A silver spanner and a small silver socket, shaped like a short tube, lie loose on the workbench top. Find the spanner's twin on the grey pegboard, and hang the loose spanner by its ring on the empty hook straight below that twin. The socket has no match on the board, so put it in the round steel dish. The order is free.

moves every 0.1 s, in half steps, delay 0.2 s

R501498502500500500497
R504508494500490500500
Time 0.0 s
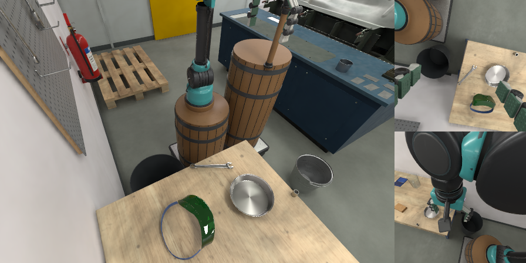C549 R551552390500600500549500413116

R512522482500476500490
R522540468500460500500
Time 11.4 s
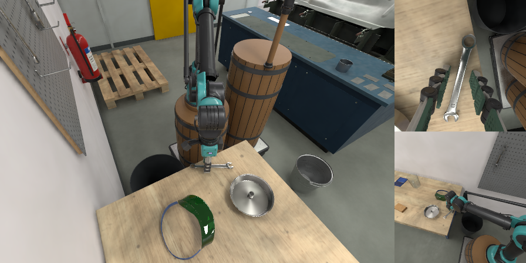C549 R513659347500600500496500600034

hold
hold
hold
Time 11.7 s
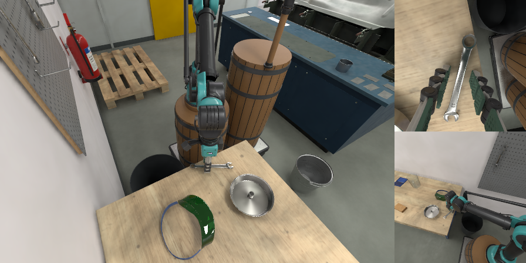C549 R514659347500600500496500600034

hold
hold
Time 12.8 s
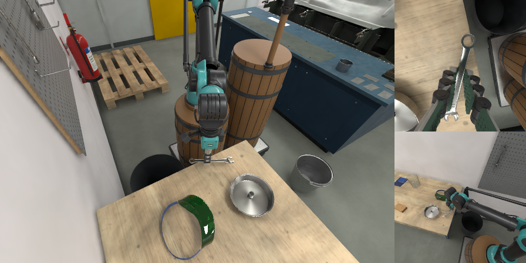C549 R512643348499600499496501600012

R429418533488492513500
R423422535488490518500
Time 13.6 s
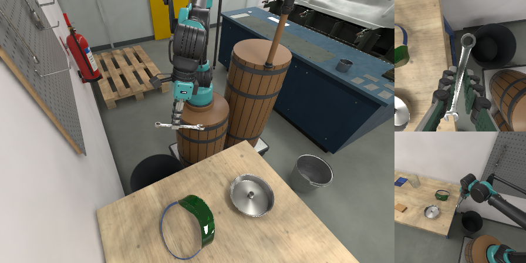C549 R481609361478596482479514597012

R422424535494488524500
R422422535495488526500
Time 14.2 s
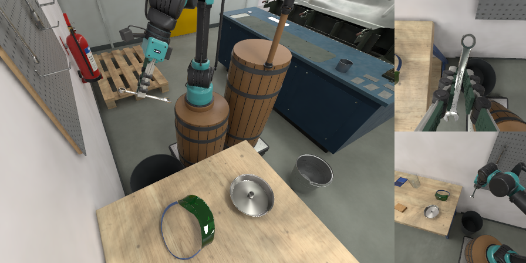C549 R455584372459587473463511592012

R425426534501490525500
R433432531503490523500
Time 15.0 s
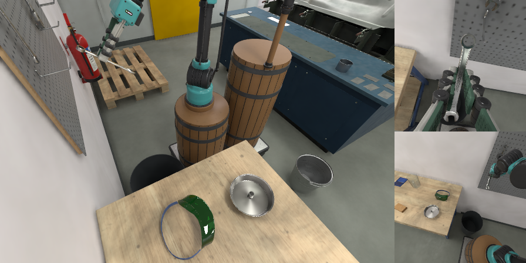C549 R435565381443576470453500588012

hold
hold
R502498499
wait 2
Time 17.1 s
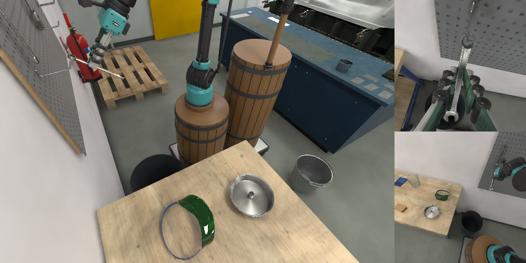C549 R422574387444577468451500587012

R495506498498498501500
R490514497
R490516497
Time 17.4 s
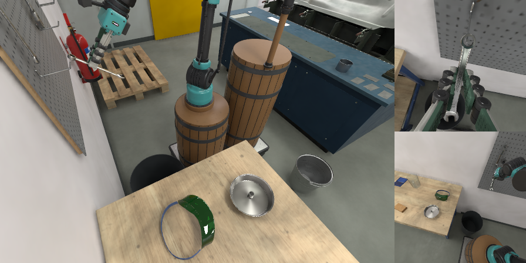C549 R422574387444577468450500587012

R492514497
R494512496
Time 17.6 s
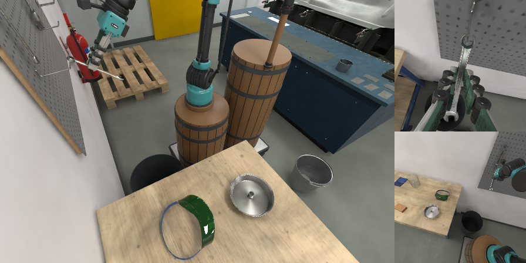C549 R421576386444576467450500587012

R495510498
R495512498496500506500
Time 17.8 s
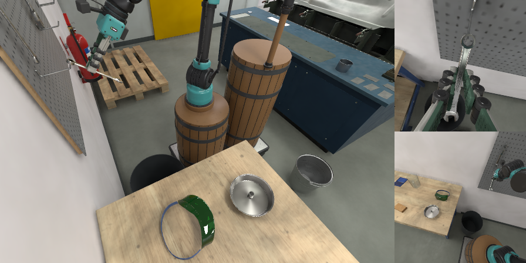C549 R420578386444576467450500587012

R494512496494500511500
R494512496491500516500
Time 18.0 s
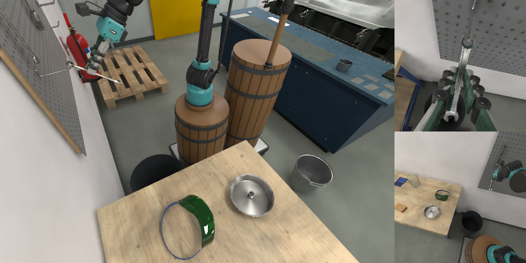C549 R419579385444576467450500587012

R494514496490500519500
R492514497487500522500
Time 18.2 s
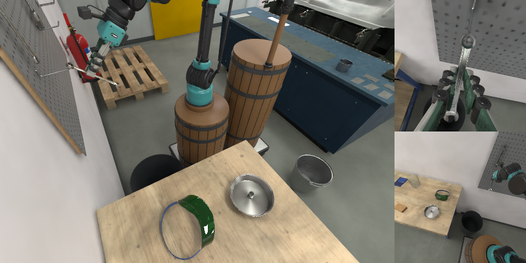C549 R418581385440572465450500587012

R490514496484500526500
R487514494481500529500
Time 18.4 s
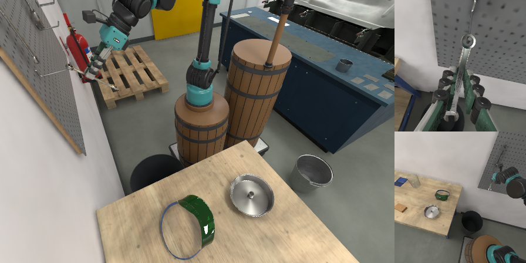C549 R417583384435566462450500587012

R486514493482500531500
R486512491482500531500
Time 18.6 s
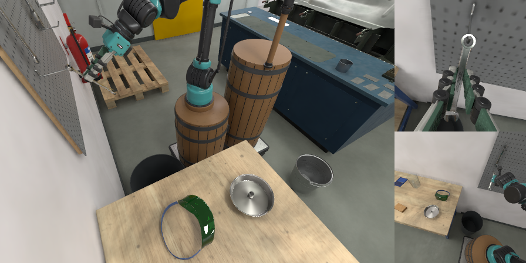C549 R416585383428556458450500587012

R483510490482500531500
R480510488482500531500
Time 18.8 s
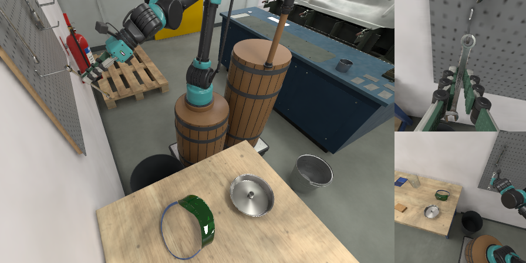C549 R414586382422544455450500587012

R478510487482500531500
R475508486485500527500
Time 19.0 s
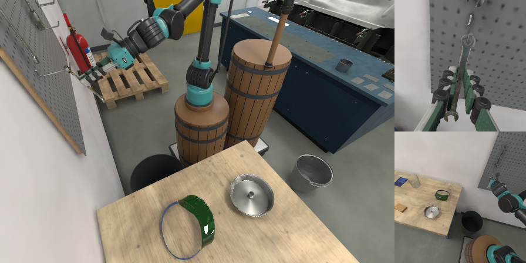C549 R412588381418532452450500587012

R475506486488500524500
R480506488490500519500
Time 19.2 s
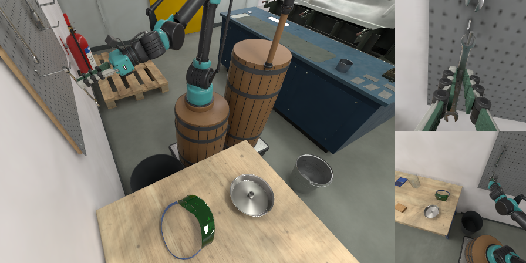C549 R409589379415519450450501586012

R486506493492502512500
hold
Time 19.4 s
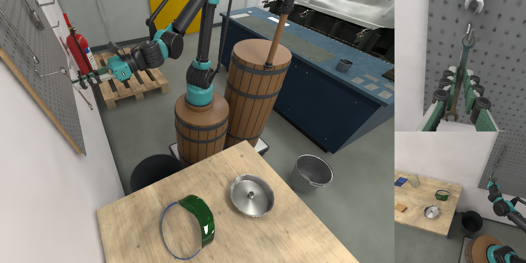C549 R406590378414510450450500586012

hold
R501498502500500500500
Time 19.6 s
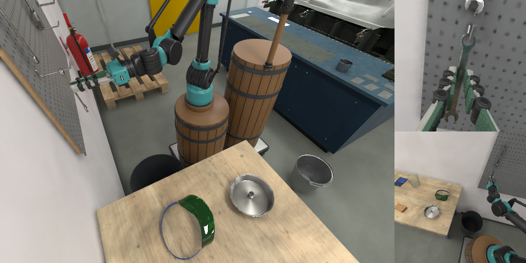C549 R405591377413505450450501587012

hold
hold
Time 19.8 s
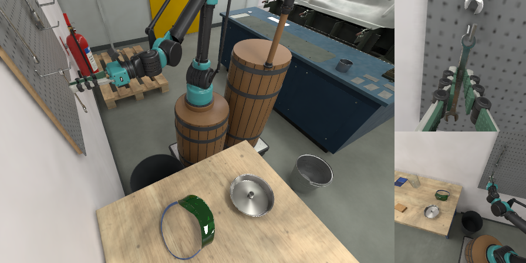C549 R405591377413505450450500587012

R501498502500500500523
hold
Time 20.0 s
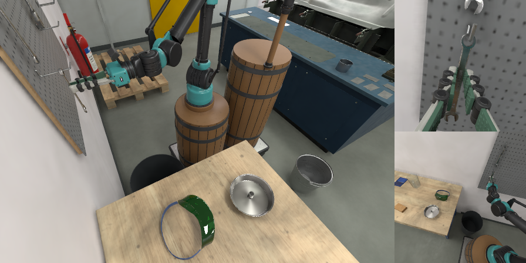C549 R405591377413505450450500587012

hold
hold
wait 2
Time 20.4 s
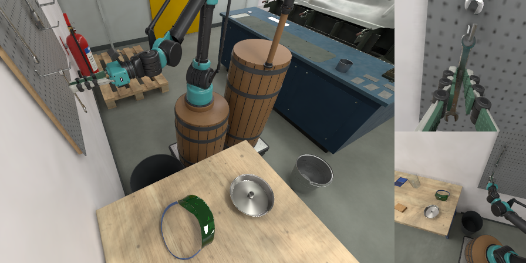C549 R405591377413505450450500587016

hold
hold
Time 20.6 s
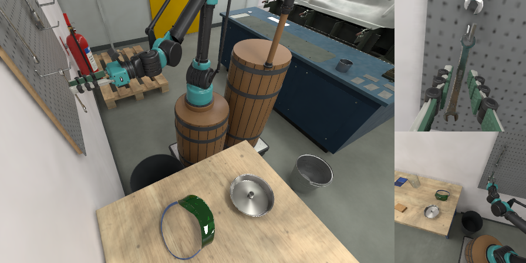C549 R405591377413505450450500587035

R505498502500500500509
R519496510
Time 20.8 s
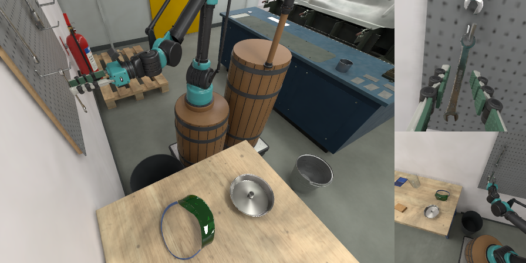C549 R405591377413505450450500587035

R539496521500500500525
R559494535
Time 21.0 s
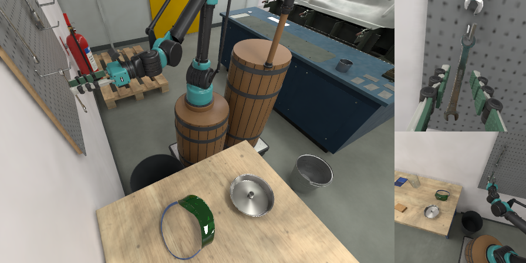C549 R406591378413505450450500587036

R573494544500500500531
R576494545
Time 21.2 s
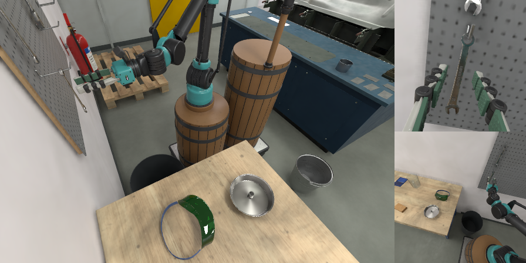C549 R412590381413505450450500587056

R569494539500500500510
R552494529
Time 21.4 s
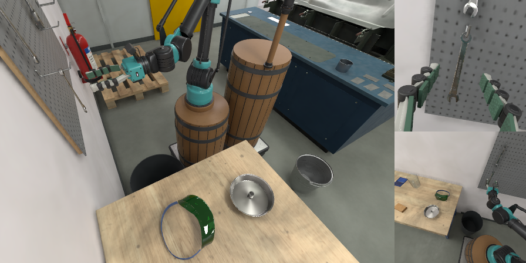C549 R421590386413505450450500587075

R533496519
R516498509
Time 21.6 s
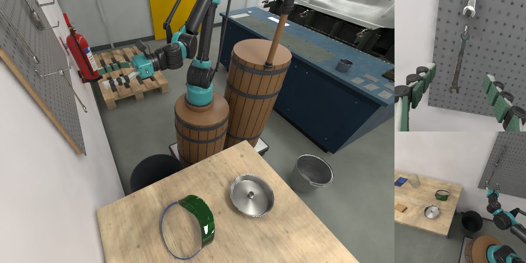C549 R427589390413505450450500587080

hold
hold
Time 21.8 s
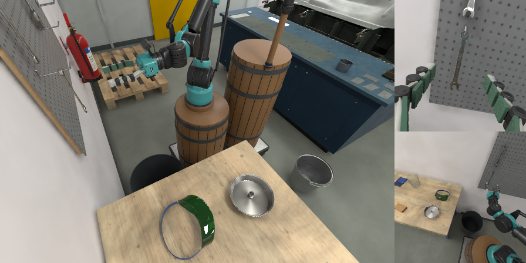C549 R429590391413505450450500587080

hold
hold
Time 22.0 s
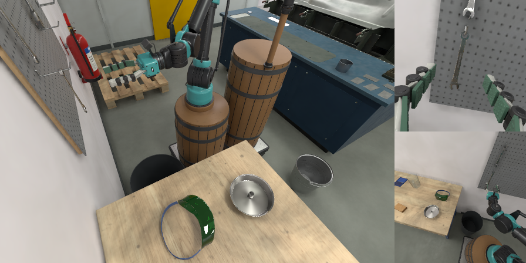C549 R429589391413505450450500587080

hold
hold
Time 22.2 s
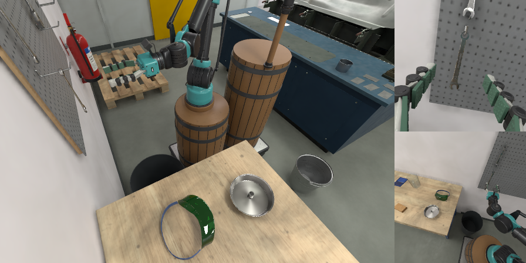C549 R429589391413505450450500587080

hold
hold
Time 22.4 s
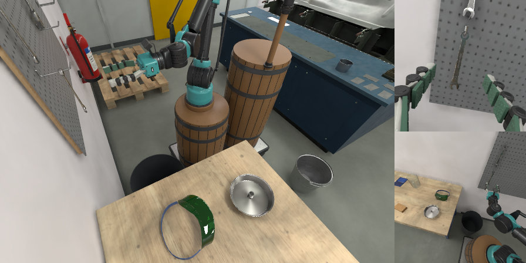C549 R429589391413505450450500587080

hold
hold
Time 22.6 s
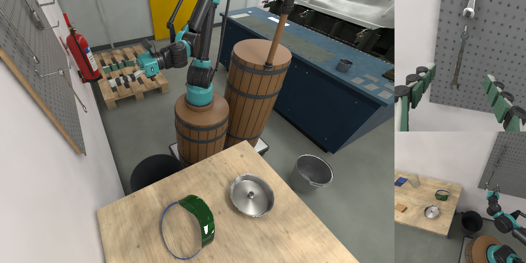C549 R429589391413505450450500587080

done
